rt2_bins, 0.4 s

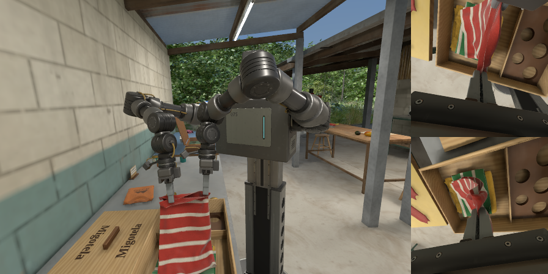R 491 -149 245, 11 18 -98, -82 -55 -19, 3. L 419 -42 272, 21 4 -98, -81 -55 -20, 2. Base. Camera 949 352 602, -80 -57 -19, -57 82 -5

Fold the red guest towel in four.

0 114 118 107 124 135 128 255 114 118 107 123 134 128 244 128 128 128
